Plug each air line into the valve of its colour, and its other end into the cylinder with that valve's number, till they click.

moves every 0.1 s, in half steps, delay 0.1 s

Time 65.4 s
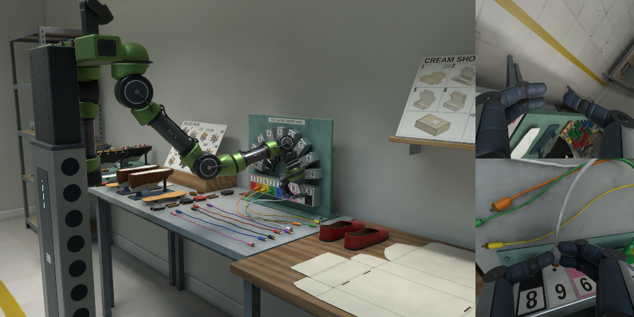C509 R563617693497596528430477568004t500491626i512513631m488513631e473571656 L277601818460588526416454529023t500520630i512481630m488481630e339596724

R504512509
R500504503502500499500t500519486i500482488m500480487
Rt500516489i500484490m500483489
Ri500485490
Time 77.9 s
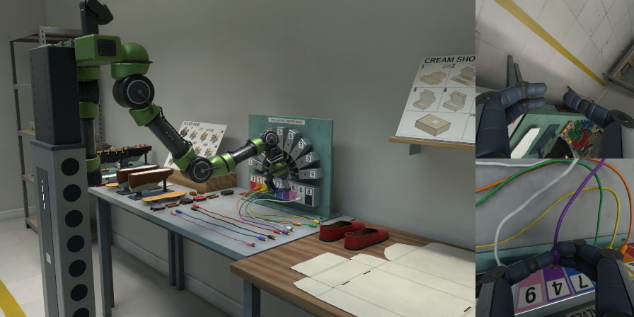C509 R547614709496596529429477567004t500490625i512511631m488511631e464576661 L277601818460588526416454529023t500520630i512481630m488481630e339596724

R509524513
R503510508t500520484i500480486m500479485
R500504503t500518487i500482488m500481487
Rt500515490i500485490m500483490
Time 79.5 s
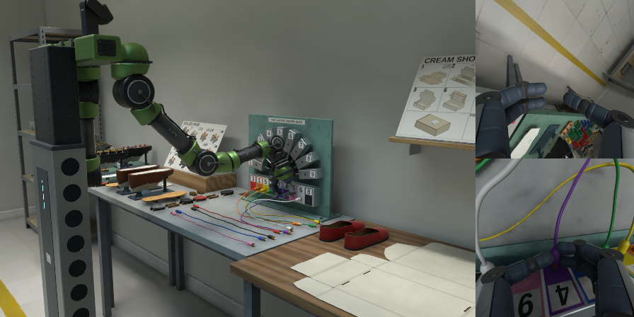C509 R552619714495596527430477568004t500490625i512511631m488511631e470570665 L277602818460588526416454529023t500520630i512481630m488481630e339596724

R514498512t500516488i500483489m500483488
R518498514t500519486i500481487m500481487
R519498513t500521484i500480486m500479485
Rt500521482i500479484m500478484
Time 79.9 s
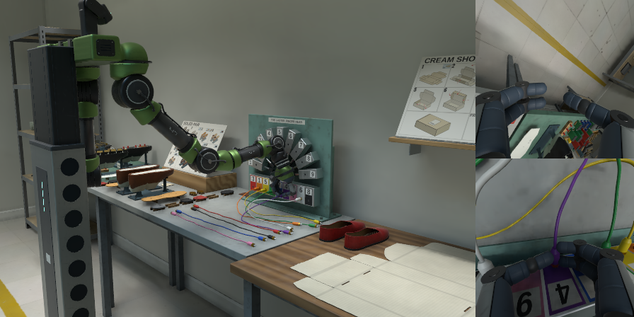C509 R553619714494596527430477568004t500490625i512511631m488511631e471568666 L276602817461588526416454529023t500520630i512481630m488481630e339596724

hold
hold
hold
R503496500
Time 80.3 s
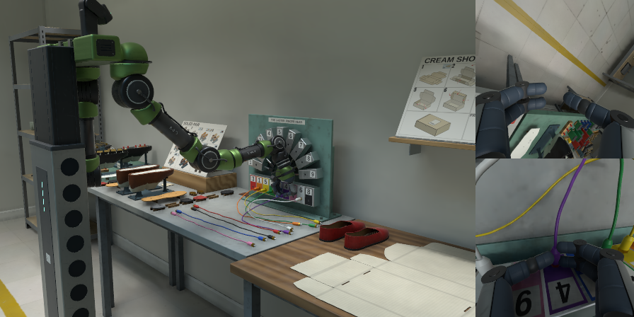C509 R554619715495596527430477568004t500490625i512511631m488512631e472567667 L276602817461588526416454529023t500520630i512481630m488481630e339596724

R498496497
R495496496
R495496496
R496496498
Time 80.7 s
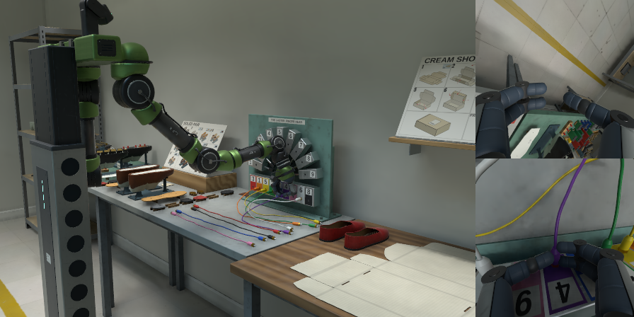C509 R554619715495596527430477568004t500490625i512511631m488511631e471568666 L277601818460588526416454529023t500520630i512481630m488481630e339596724

R499496498
hold
hold
hold
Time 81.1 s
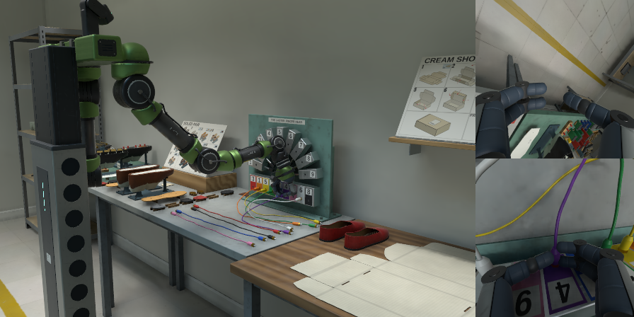C509 R554619715495596527430477568004t500490625i512511631m488511631e471568666 L277602818460588526416454529023t500520630i512481630m488481630e339596724

R499494498t500521483i500479485
Rt500515489i500485489m500484489
Rt500501499i500498496m500497496
R499492498t500491504i500507500m500507500
R500492497t500489504i500509500m500509500
R499490496t500488504i500509501m500509500
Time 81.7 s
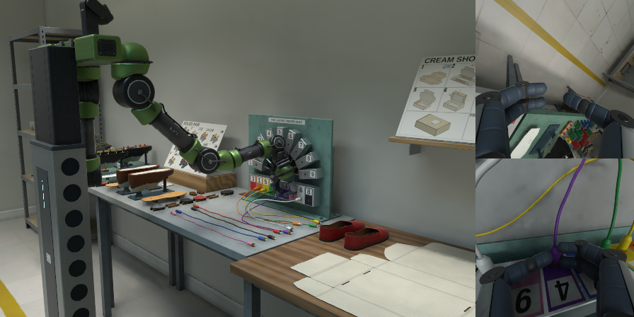C509 R554618715495596527430477568010t500486627i512513630m488514630e471568666 L277601817460588526416454529023t500520630i512481630m488481630e339596724

R500482493t500494502i500505500m500504500
R498466487t500499500i500501500
R481454474500494500500t500501500
R458448466502486499500
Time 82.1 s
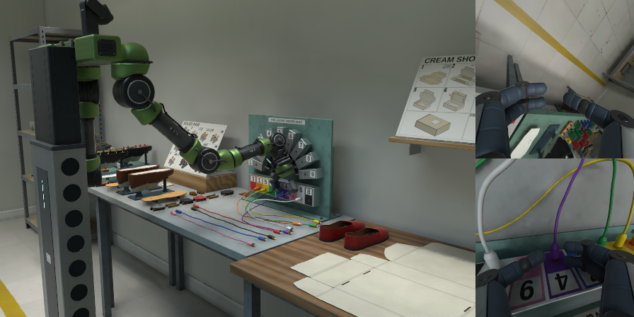C509 R554615714495596527430477568024t500479630i512520630m488520630e471568666 L277602818460588526416454529023t500520630i512481630m488481630e339596724

R424460476502472499500t500501500
R395474494503462498500
R379492513503454498500
R376502523506452498500
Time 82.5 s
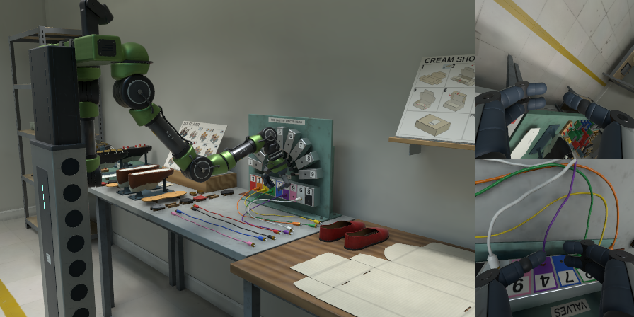C509 R540609711492596527419478554023t500480629i512519630m488520630e461578661 L277601817460588526416454529023t500520630i512481630m488481630e339596724

R379508528506450498500
R385510529506450498500
R391512529506448498500
R392512528506448498500
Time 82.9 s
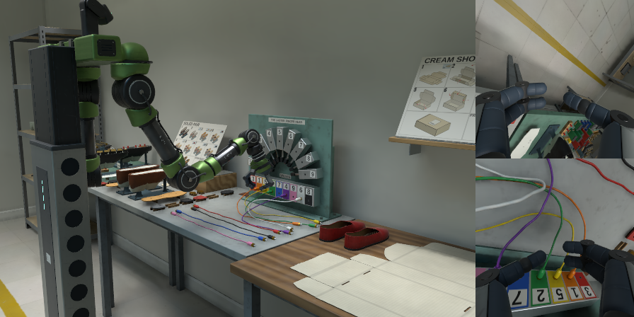C509 R523610716486595527408478532023t500480629i512519630m488520630e451584658 L277602818460588526416454529023t500520630i512481630m488481630e339596724

R392514528504448499500
R391514529504450499500
R391516529506450498500
R389518531506450498500
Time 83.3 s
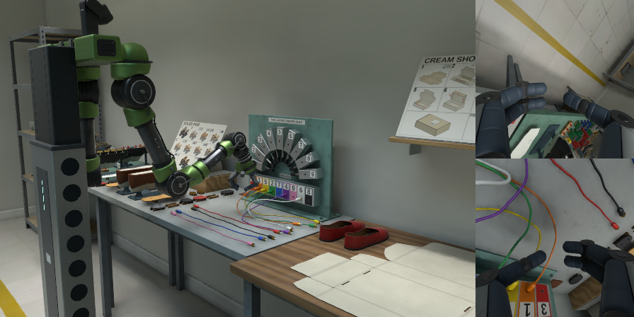C509 R506613721480595525403478505023t500480629i512519630m488520630e441589655 L277602818460588526416454529023t500520630i512481630m488481630e339596724

R386520530506450498500
R386520530506450498500
R386520530506450498500
R386520530506450498500
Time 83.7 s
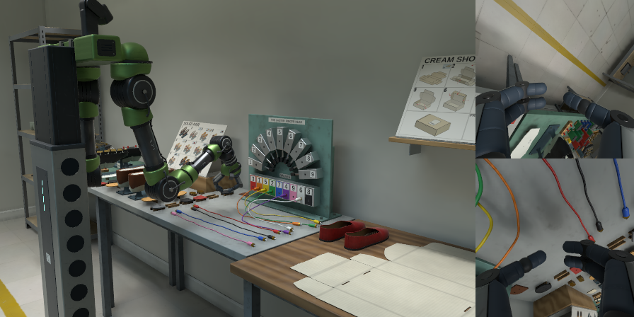C509 R488616726475595521405480477023t500480629i512519630m488520630e432592651 L276602818460588526416454529023t500520630i512481630m488481630e339596724

R388520529506450498500
R389522528506450498500
R394522527506450498500
R403524526506454498500
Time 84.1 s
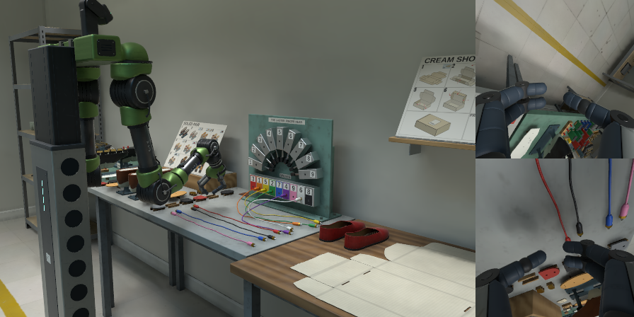C509 R470619731472595516414483452023t500480629i512519630m488520630e425594647 L276602818460588526416454529023t500520630i512481630m488481630e339596724

R428528517504460499500
R454534508504470499500
R480530500503480500500
R492524496
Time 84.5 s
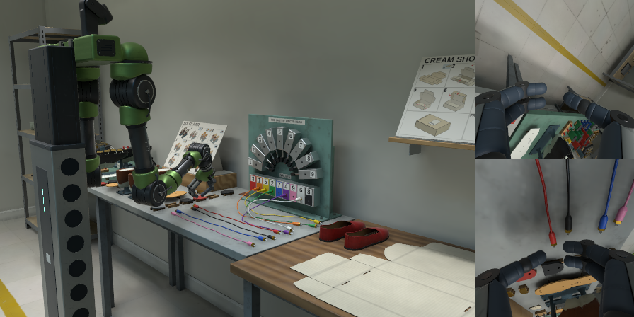C509 R459624734470595512426485434023t500480629i512519630m488520630e422595645 L276602818461588526416454529023t500520630i512481630m488481630e339596724

hold
hold
hold
hold
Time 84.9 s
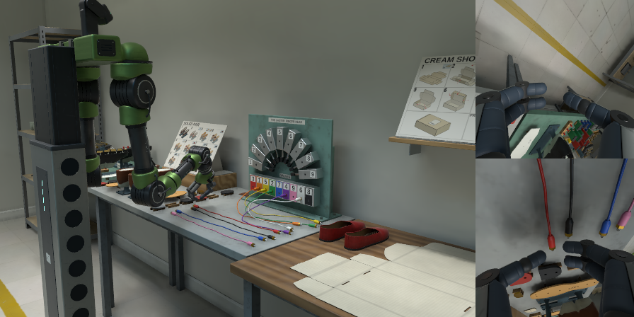C509 R458626734469594511429485432023t500480629i512519630m488520630e421595644 L276602818461588526416454529023t500520630i512481630m488481630e339596724

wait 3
R502500499
hold
hold
R500498497
hold
hold
R493512507
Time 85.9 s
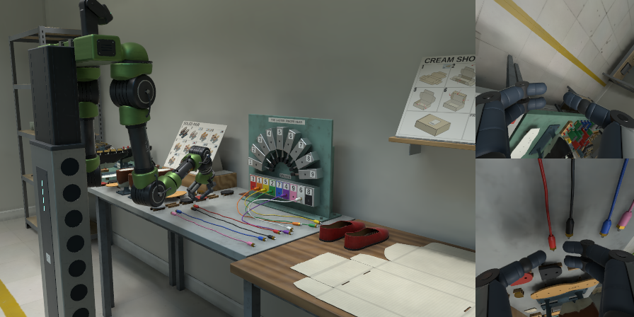C509 R458626734469594511429485432023t500480629i512519630m488520630e421595644 L276602818461588526416454529023t500520630i512481630m488481630e339596724

R488526518
R486538522502502499500
R490540520
R493536510
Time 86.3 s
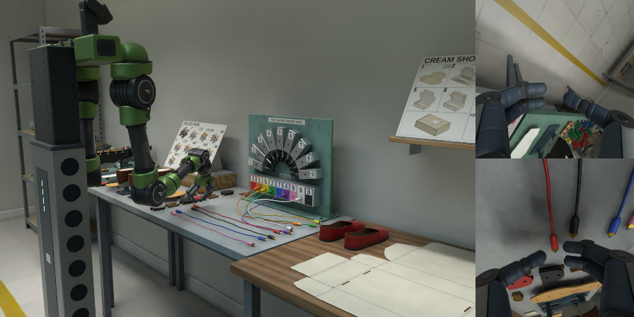C509 R457630736469594512428485432023t500480629i512519630m488520630e421595644 L276602818461588526416454529023t500520630i512481630m488481630e339596724

R496528505
R502518503
R510510507
R515504511
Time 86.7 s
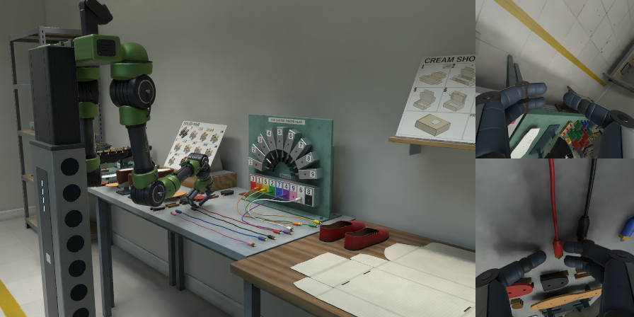C509 R456635738469594512428485432023t500480629i512519630m488520630e421595644 L276602818461588526416454529023t500520630i512481630m488481630e339596724

R515500511
R514500499
R512500489
R511504485
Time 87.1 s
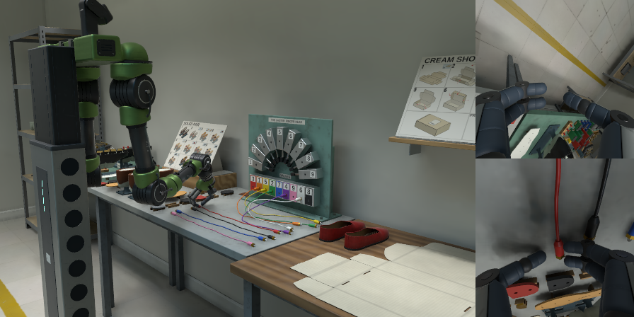C509 R459635739469594512428485432023t500480629i512520630m488520630e422595646 L276602818461588526416454529023t500520630i512481630m488481630e339596724

R508508487
R507508493
R504506495
hold
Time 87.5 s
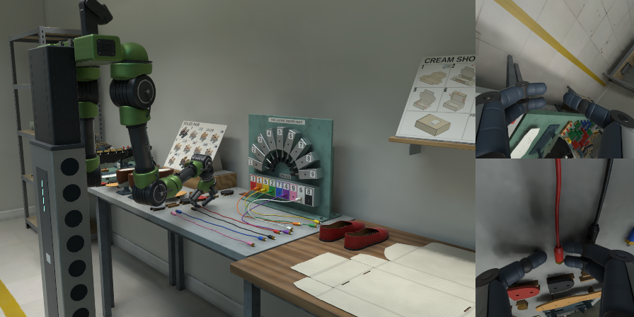C509 R460636738469594513428486432022t500481629i512519630m488520630e422595645 L276602818461588526416454529023t500520630i512481630m488481630e339596724

Rt500498501
Rt500498502
Rt500497502
R499504496t500503501i500495500m500495500
R499506496
Rt500504501i500495500m500495500
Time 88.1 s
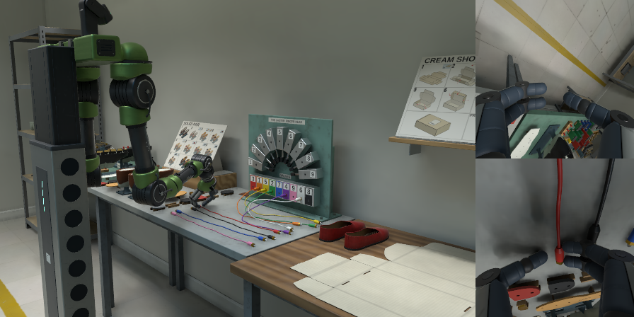C509 R460636738470594513428486432018t500483628i512517631m488518630e422595645 L276602818461588526416454529023t500520630i512481630m488481630e339596724

R499504496t500503501i500495500m500495500
Rt500503501i500495500m500495500
Rt500503501i500495500m500500501
R498504497t500499501i500495500m500501500
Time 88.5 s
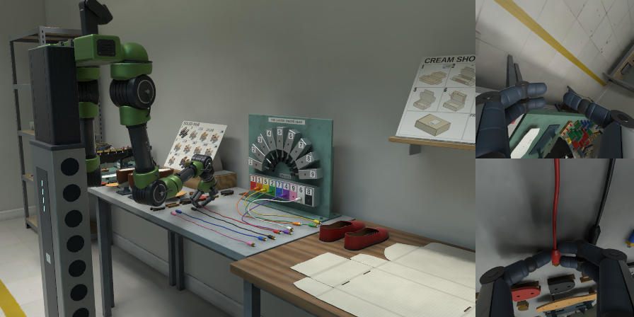C509 R461636738470594512428486432008t500487628i512512631m488513631e422595645 L276602818461588526416454529023t500520630i512481630m488481630e339596724

Rt500504498i500496498m500496498
R498502497t500514490i500488493m500487493
Rt500523480i500482487m500480487
R499496498t500524479i500479486m500478485
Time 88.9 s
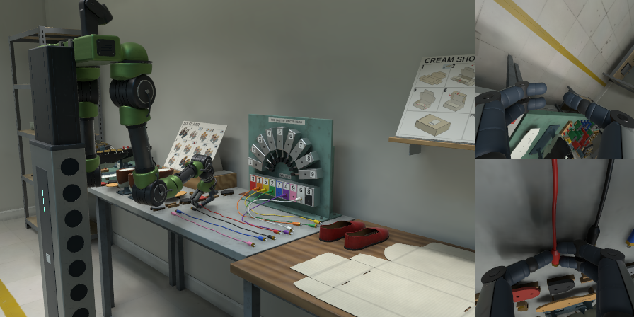C509 R460636738469594512428485432004t500491626i512511630m488512631e422595645 L276602818461588526416454529023t500520630i512481630m488481630e339596724

R499488498t500521482
R499476498t500520484i500480487m500479486
R500466497t500517487i500483489m500481488
R500464497t500515490i500485491m500483490
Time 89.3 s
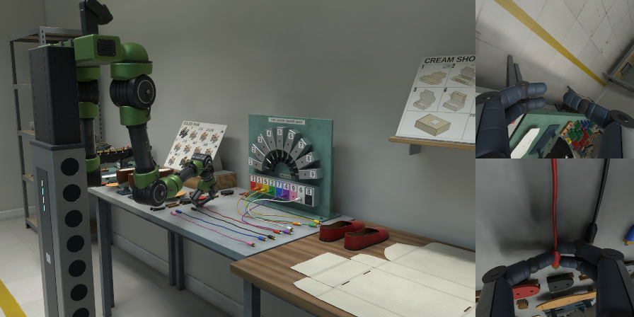C509 R460634738469594512428485432003t500491625i512510630m488512631e422595645 L277602818460588526416454529023t500520630i512481630m488481630e339596724

R500466497
R499474498
hold
hold
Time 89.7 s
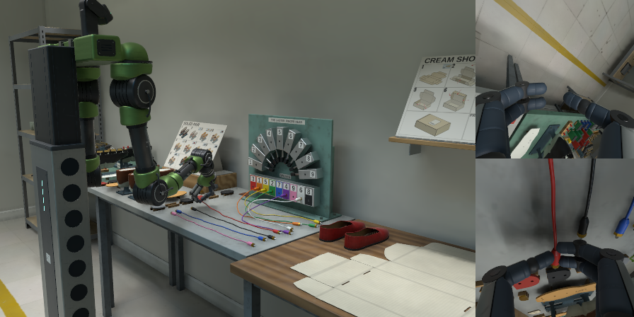C509 R460629738470594512428485432003t500491626i512510630m488512631e422595646 L276602818461588526416454529023t500520630i512481630m488481630e339596724

hold
hold
hold
hold
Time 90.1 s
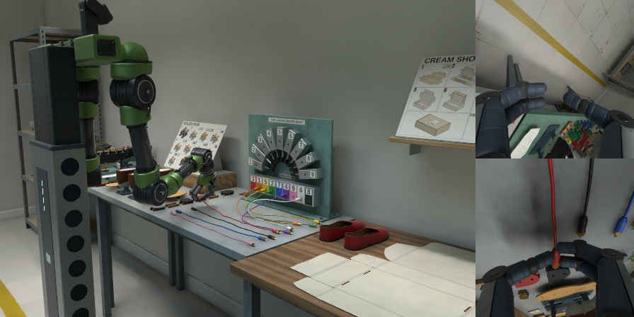C509 R460629738469594512428485432003t500491626i512510630m488512631e423594646 L276602818461588526416454529023t500520630i512481630m488481630e339596724

R506496498499506498500
R514492499499514498500
R521486502498520497500
R527484503496526495500
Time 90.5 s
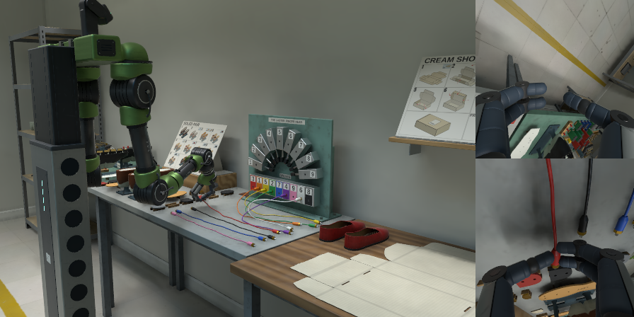C509 R461628738470595513425485435003t500491626i512510630m488512631e423594647 L276602818461588526416454529023t500520630i512481630m488481630e339596724

R531482505498530494500
R535480504497534492500
R542478507497540492500
R545476507495544494500
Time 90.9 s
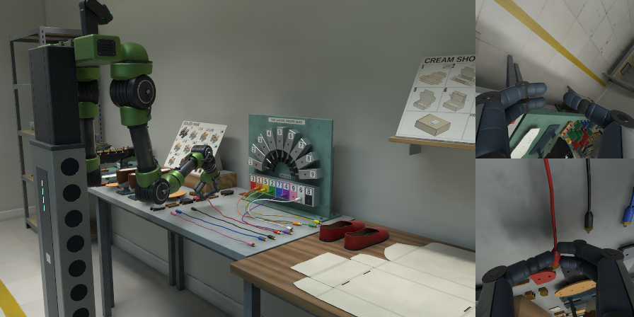C509 R467626739476596516415487449003t500491626i512510630m488512631e424594649 L276602818461588526416454529023t500520630i512481630m488481630e339596724

R550478508495546494500
R550476508494546492500
R553476509494548492500
R553476509496548491500
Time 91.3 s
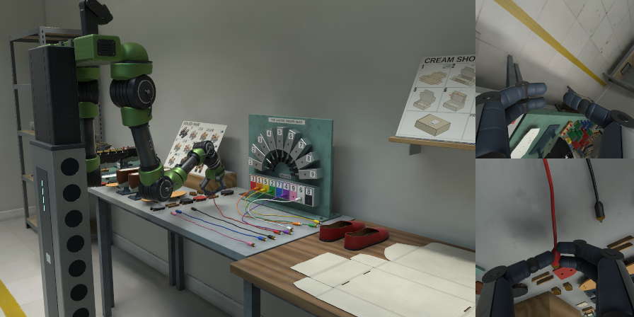C509 R476622741485597518404490475003t500491626i512510630m488512631e427592655 L276602818461588526416454529023t500520630i512481630m488481630e339596724

R551478510496548491500
R551478510496548491500
R551480510494548492500
R551478510494548492500
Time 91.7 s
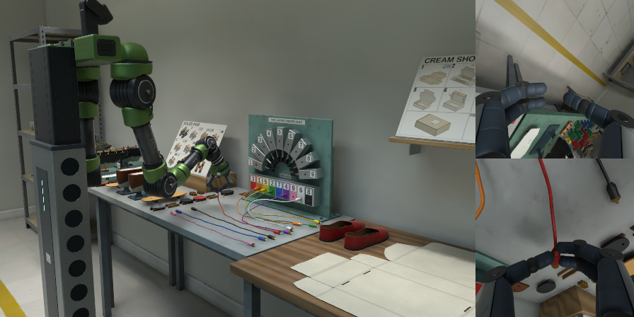C509 R483619743493598519400493498003t500491626i512510630m488512631e429591659 L276602818461588526416454529023t500520630i512481630m488481630e339596724

R551480510494548492500
R551482510494548492500
R551482510496548491500
R551482510496548491500
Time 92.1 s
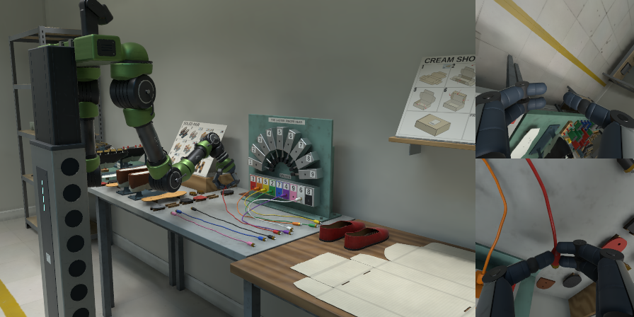C509 R492616744502599516403498525003t500491626i512510630m488512631e433587666 L276602818461588526416454529023t500520630i512481630m488481630e339596724

R551482510496548491500
R554482510494548492500
R557484511494548492500
R561486513495546494500
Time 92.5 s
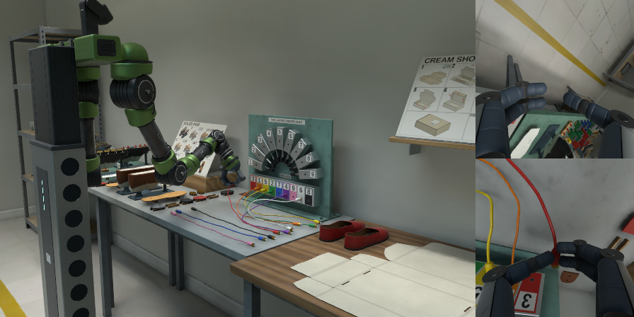C509 R500614746510599512413503550003t500491626i512510630m488512631e438582674 L276602818461588526416454529023t500520630i512481630m488481630e339596724

R562496517495542494500
R561508520496534495500
R551522520498522497500
R540530518
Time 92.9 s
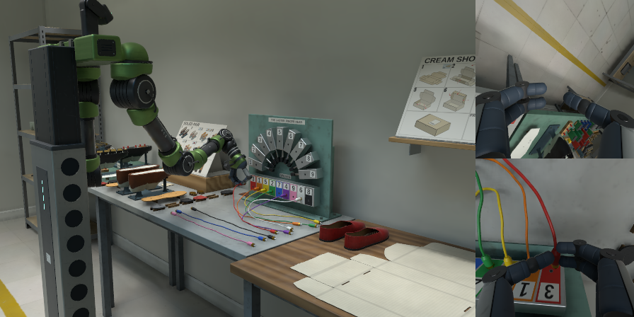C509 R510614749515599507426507567003t500491626i512510630m488512631e444574683 L277602818461588526416454529023t500520630i512481630m488481630e339596724

R525528511
R515520507
hold
R502504499
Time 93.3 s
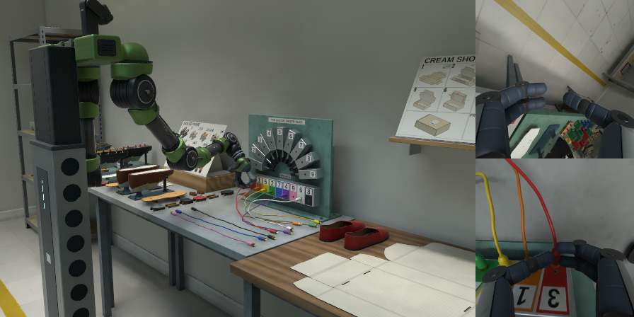C509 R515618752516599506429508570003t500491626i512510630m488512631e448570687 L276602818461588526416454529023t500520630i512481630m488481630e339596724

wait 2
R503502500
R506502501498498501500
R510502503
R511500505
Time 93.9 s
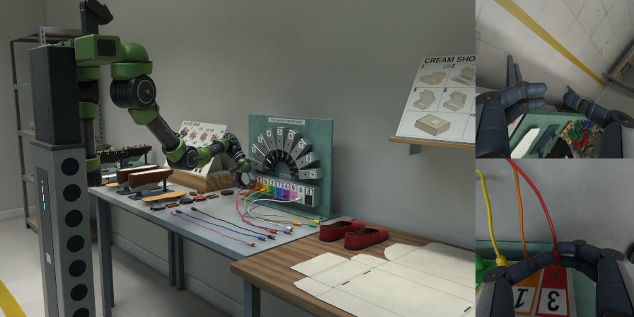C509 R515619752516599506428508569003t500491626i512510630m488512631e448569687 L276602818461588526416454529023t500520630i512481630m488481630e339596724

R512500506
R511500509
R511498509
R513498511
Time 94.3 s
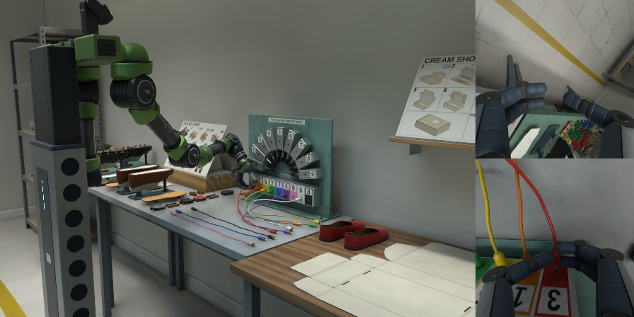C509 R517619753516599505428508569003t500491626i512510630m488512631e450567689 L276602818461588526416454529023t500520630i512481630m488481630e339596724

R515498511t500516488i500484490m500482489
R518500512t500518486i500482488m500480487
R519500513t500520483i500480486m500479485
R521500515t500521482i500479485m500478484
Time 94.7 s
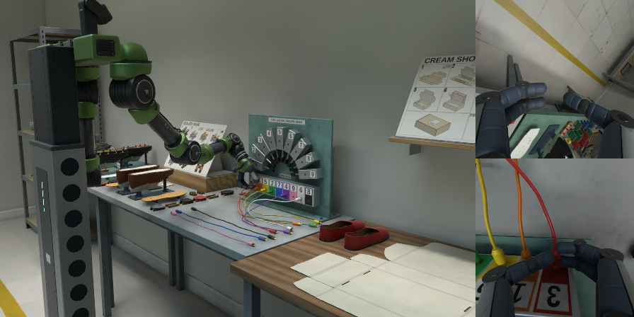C509 R518619754515599505428508569003t500491625i512510630m488512631e451564691 L276602817461588526416454529023t500520630i512481630m488481630e339596724

hold
Rm500478485
hold
R511498509
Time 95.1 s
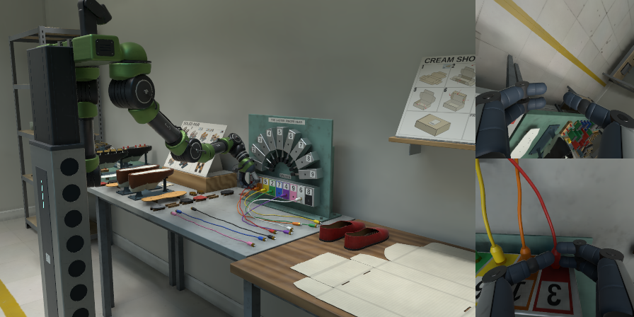C509 R519619755515599505428508569003t500491625i512510630m488512631e452562692 L276602817461588526416454529023t500520630i512481630m488481630e339596724

R505498504
R499498498
R498500497
hold
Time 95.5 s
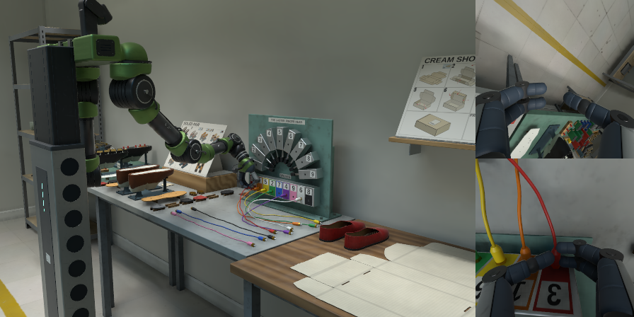C509 R519619755516599505428508569003t500491625i512510630m488512631e452564691 L277602818461588526416454529023t500520630i512481630m488481630e339596724

R500500500
hold
R501500502
hold
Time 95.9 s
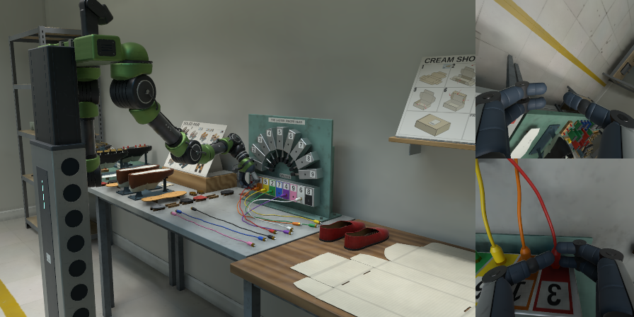C509 R519619755516599505428508569003t500491625i512510630m488512631e452564691 L276602818461588526416454529023t500520630i512481630m488481630e340596724

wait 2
R500498500t500519485i500482487m500480486
R499498498t500508495i500492494m500490493
R499496498t500494502i500504499m500502498
Rt500489504i500509500m500507500
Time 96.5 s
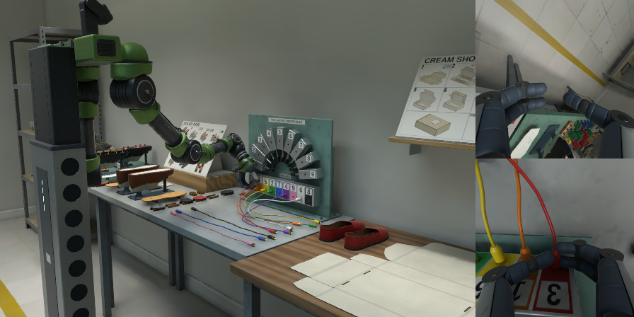C509 R519619755516599505428508569004t500491625i512511630m488512630e452564691 L276602818461588526416454529023t500520630i512481630m488481630e339596724

R499494498t500487505i500510501m500508501
R499492496m500507501
R496478495t500497501i500503500m500503500
R493466493
